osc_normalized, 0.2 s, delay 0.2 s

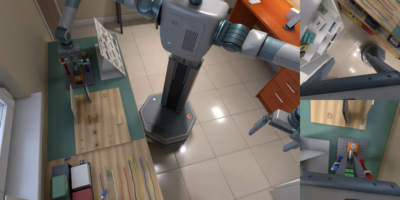R 350 -646 924, 0 1 -100, 69 -72 -1, 22. L 432 532 1218, 0 0 -100, 0 -100 0, 128. Base. Camera 930 214 1928, -49 -23 -84, -48 87 5

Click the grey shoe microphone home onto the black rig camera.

[0.003, -0.002, -0.002, 0.000, 0.000, 0.000, 0.80, 0.000, 0.000, 0.000, 0.000, 0.000, 0.000, -1.00, 0.000, 0.000, 0.000]
